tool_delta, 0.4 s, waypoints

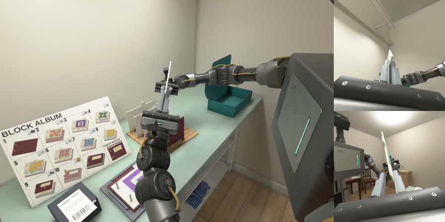R -18 315 725, -2 -27 -96, -98 -20 7, 22. L -19 248 541, 18 -61 77, 97 22 -6, 3. Base. Camera 620, -2 50 87, 100 5 0

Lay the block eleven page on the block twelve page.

R485471459472457516500 L465508471502470535497 B500500500
